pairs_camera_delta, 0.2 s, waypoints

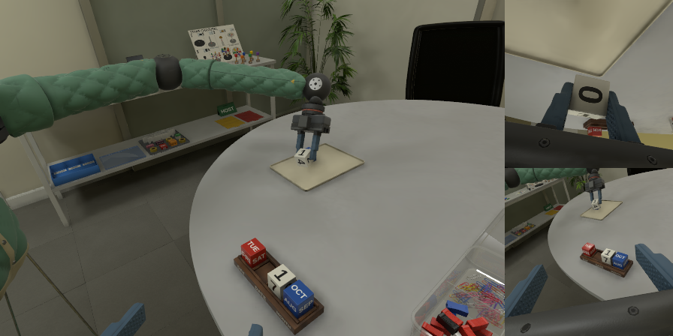R -57 151 277, 24 -25 94, 97 5 -24, 110. L 164 -40 917, -15 99 3, 73 13 -68, 39. Base. Camera 535, -7 -86 -51

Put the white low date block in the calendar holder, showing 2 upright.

R: position x=+1 y=+0 z=+0 | L: position x=-13 y=+3 z=-34 rotation rx=+4.5 ry=+12.7 rz=-6.8 grip=-10 | base forward=+0 left=+0 turn_left=+0.0
